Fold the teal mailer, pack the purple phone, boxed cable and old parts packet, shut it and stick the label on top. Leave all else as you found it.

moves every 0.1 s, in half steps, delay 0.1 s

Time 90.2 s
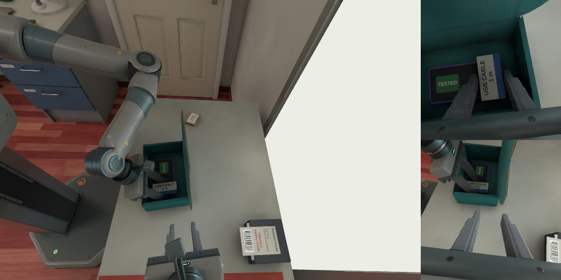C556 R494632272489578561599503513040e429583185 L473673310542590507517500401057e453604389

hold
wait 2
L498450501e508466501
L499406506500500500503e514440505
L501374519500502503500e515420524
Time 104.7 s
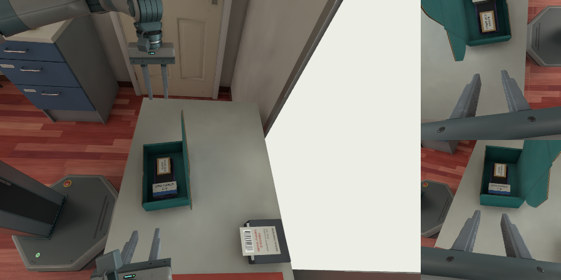C556 R473632268490578561599503513040e408584181 L466622375500598481401497483040e408574448

hold
hold
hold
R539500516500498500500 L534498495
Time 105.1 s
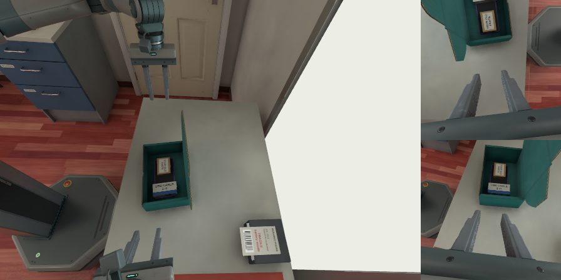C556 R473632268489578561599503513040e408583181 L466623375500598481401497483040e408574448

R582504532500496500500 L571500488
R617506546 L600506481
R624510551499496498500e594498632 L601516476
R600520563499496498500e579502628 L572540467499500498500
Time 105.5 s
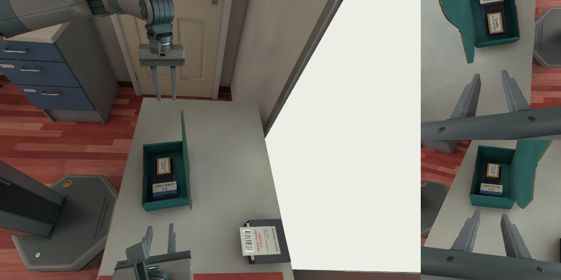C556 R490633274487578561599504515040e420584196 L480624373499598481401496483040e415575439

R567534575498496497494e560508612 L539564459500500497494
R530548579 L513576463
R505556571 L502572472
R497544547 L498548484
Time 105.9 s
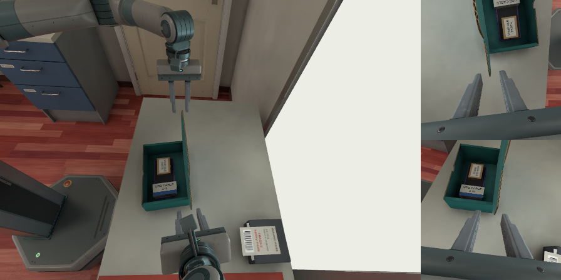C556 R498639285487579560598503517040e428587211 L485633367500598481401497484034e419580433

L497524492499500498466
R496506505 L498506497
R496498501500500500466
hold
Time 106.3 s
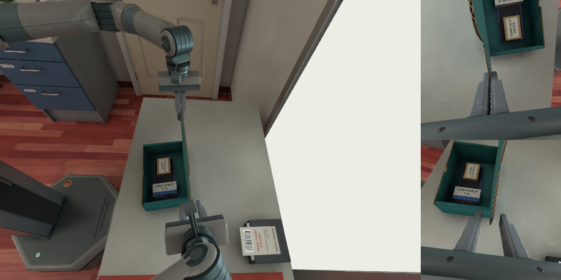C556 R498644289487579560599503517020e428589212 L485638366501598481401498483002e419582433

hold
hold
R496498501500504500500 L496498498500496500500
R487498499500524500500 L488498497500476500500
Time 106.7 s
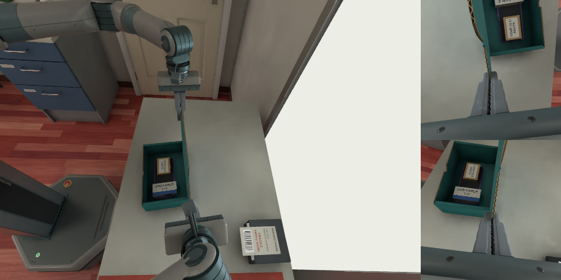C556 R498644289488579560599503516002e428589212 L485638366501598481402497482002e419582433

R477498499499548498500 L477498492500452500500e492496513
R466498500498568497500e445490397 L466498488502432499500
R460498502499576496500e441472399 L463498483502422496500
R460500507499576496500e454452423 L463498480501424494500
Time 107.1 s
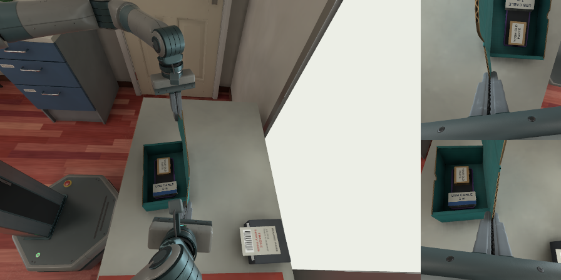C556 R494644289510579560599501483002e420587196 L480638364508598483412499452002e417581437

R464500509501568494500 L469500478501430494500
R467502512502562496500e476470468 L473500480500436493500
R466504515502558496500e484506482 L475502479500438493500e503502498
R467504516502558493500e492546496 L474502477499438491500
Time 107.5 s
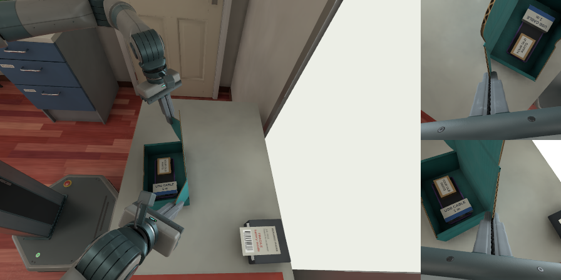C556 R489644290535578552585498447002e414581187 L476638361517598489437502422002e416580438

R467508519505560489500e496584508 L474504474498438487500
R468510524508564487500e500614524 L474506472498434484500
R469512525511570485500e509622546 L475510466495428479500
R470516527516574478500e514624564 L473514463493426473500
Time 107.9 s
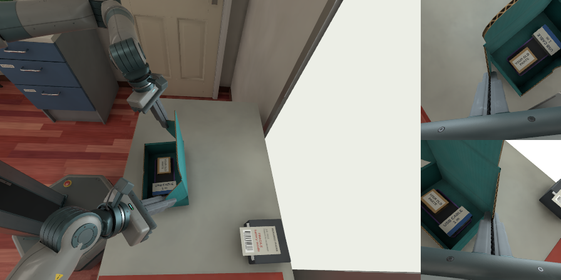C556 R482645294562570535554494416002e413597189 L471640355531595498477505403002e417582436

R473518527518572474500 L473516463492428469500
R476522525520562470500 L475520466493438463500
R479524518521550468500 L477524472493450460500
R481528511519532464500 L479528481495468456500
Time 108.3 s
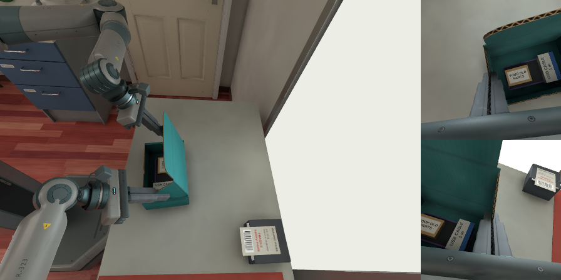C556 R479648298581556518524497403002e415617201 L468643351547588507510503401002e421587429

R482530503515516459500 L477530489501484454500
R484530499511506457500e452574498 L478532494506496454500
R485532496507502458500e450566492 L479532495508500457500
R490524497505500469500 L485522496506500468500
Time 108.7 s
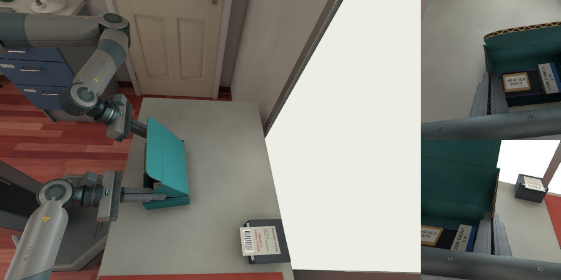C556 R476653298594530516517500401002e407631203 L464649349570570512516500401002e422596426

R493514498
hold
hold
hold
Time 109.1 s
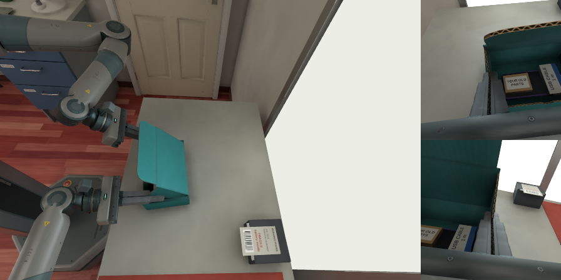C556 R476654298595525516517500401002e405634203 L463650349573567512517500401002e422599424

R497502500500500500504 L500498500500500500516
hold
hold
R499502498 L497498500
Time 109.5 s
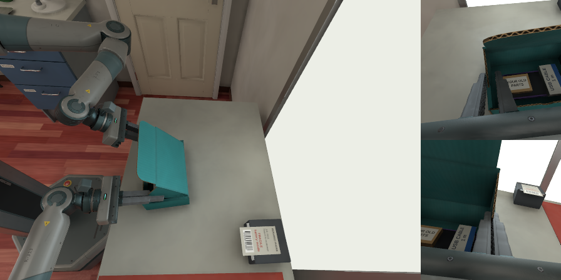C556 R476654298595525516517500401002e405634203 L464650349573567512517500401018e422599425

L494496499
L469482495498500514500
L444466494496502528500
L449450512501516536500
L475444538509534536507
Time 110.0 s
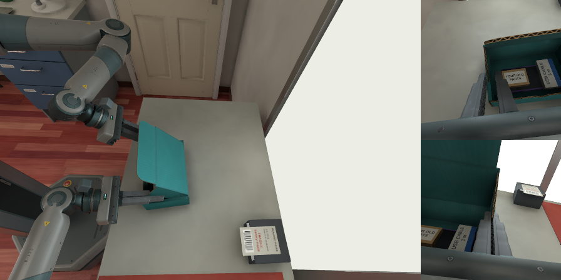C556 R476654298595525517517500401002e404634203 L457645349563577509512502401018e422596426

L503442562515550531500e446408606
R499502498500502503500 L519440573517560530511
L530434562517564527500
R499502498 L539428543517566527507
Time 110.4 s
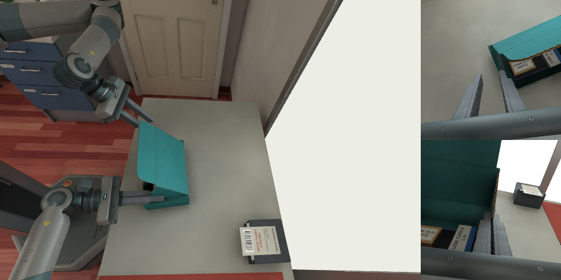C556 R476654298595525516517500401002e405634203 L460637359552585500482510402033e412581443

L548422515517566527500
L553418491519566526508
L554420473519566526500
L552424462519566526507
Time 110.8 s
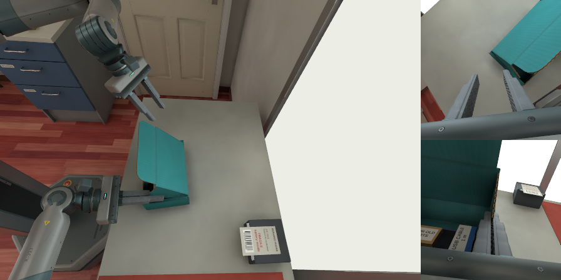C556 R476654298595525516517500401002e405634203 L468624360536593492445514418048e412570443

L543442447519566526500
R499502498 L533460429519566526508
L521482410519566526500
L515494398520566525508e568478366
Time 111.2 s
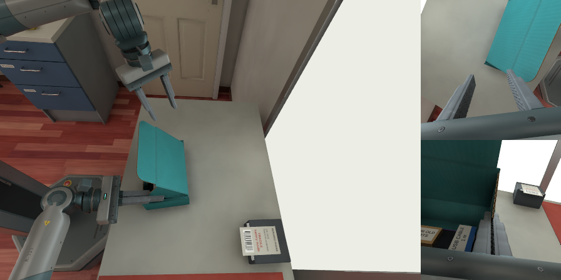C556 R476654298595525516517500401002e405634203 L475616347515599492414509450071e422563428

L508502393520566525500
L508504395518562524507
L504504423513546518500
hold
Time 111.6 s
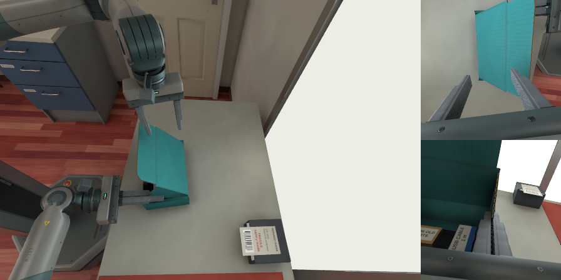C556 R476654298595525516517500401002e405634203 L477617331500600500402500481078e431561405

hold
L498498501
hold
hold
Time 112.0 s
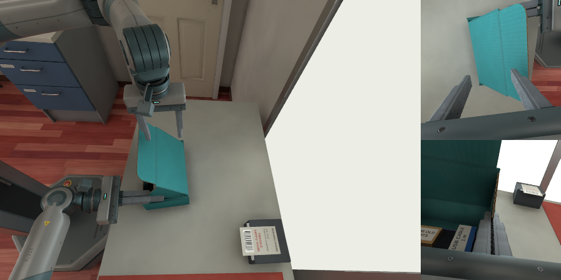C556 R476654298595525516517500401002e405634203 L477617331500600500401500483078e432561402

L478514496
L455532493
L443550492
L445558493500502500500
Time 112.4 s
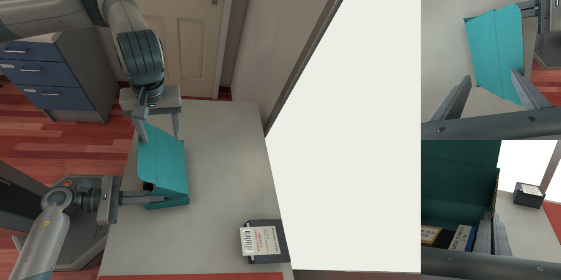C556 R476654298595525516517500401002e405634203 L471622330501600500401501483077e432563404

L454568494e499538516
L465576496e499540513
L488574501
L508566504502500499467
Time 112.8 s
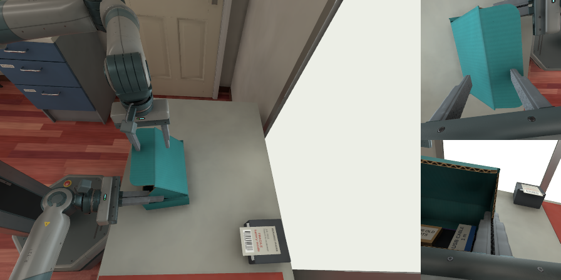C556 R476654298596525516517500401002e404635203 L467633329500600500401500484077e431569407

L520552507502500486500
L525538507506500474500
L516526505504500475500
hold
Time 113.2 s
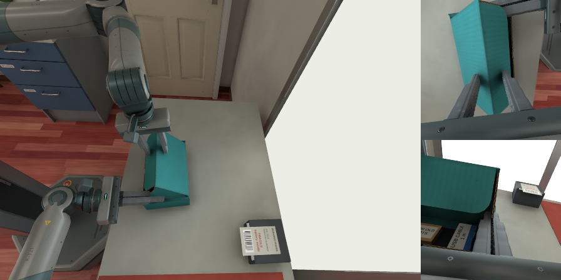C556 R476654298595526515516499401002e405634203 L469638329511599502402511484044e431572407

hold
hold
hold
hold
R498496501502498499516
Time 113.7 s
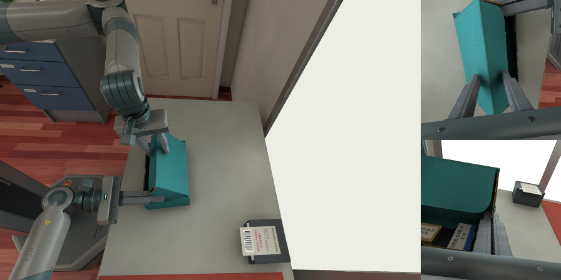C556 R476654298595526515516499401002e405634203 L470639329513599502402513484044e431572408

hold
hold
hold
R473496497
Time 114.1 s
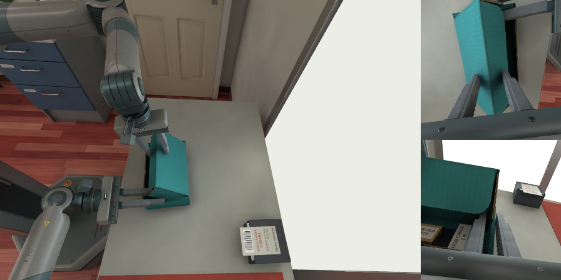C556 R476654298595526516517500401018e404634203 L470639329513599501402513484044e431572408

R430488492e483512487
R414484466e471506464 L501504504502500499500
R437482430e458482429 L502504506502502496500
R485484402484498499500e463448408 L499512506503504488500
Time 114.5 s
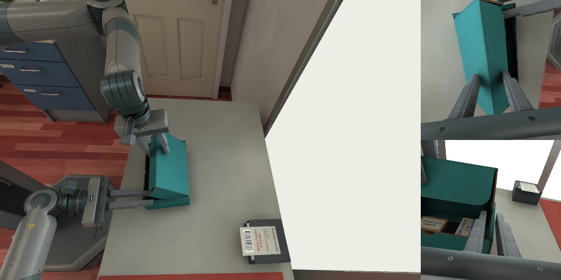C556 R465652291595526516517500401018e400635198 L470639330514599502402514485045e431572408

R530484394456494495500e480420411 L491522504505504476500
R555484406431488491504e501406430 L484532502507502465500
R573486420417486488500e514408451 L478536501508500460500
R585492436412484488506e526416474 L478538501507500458500
